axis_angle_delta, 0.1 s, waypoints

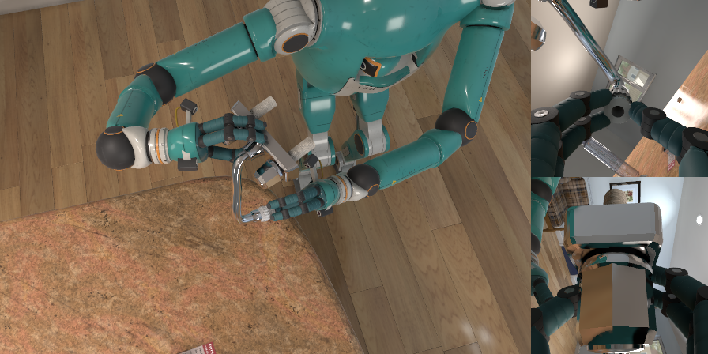R 393 -391 1210, 20 98 4, 2 -4 100, 43, tips 0 -31 145, 12 30 146, -12 29 146. L 473 -383 1073, 21 -91 36, -31 -41 -86, 14, tips 0 16 144, 12 -15 146, -12 -15 145. Camera 752 -471 1895, -39 10 -92, 24 97 1

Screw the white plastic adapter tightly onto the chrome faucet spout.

right position: 0.0 0.0 0.1; rotation: -0.68 -0.72 -0.13 0.3; gripper: 3.0; thumb: 0.0 3.3 -1.3; index: 0.0 -2.7 -0.9; middle: 0.0 -2.6 -0.9
left position: -0.1 0.1 0.1; rotation: 0.20 -0.91 0.36 40.3; gripper: 0.0; thumb: 0.0 -2.1 -1.1; index: 0.0 1.7 -0.7; middle: 0.0 1.6 -0.6
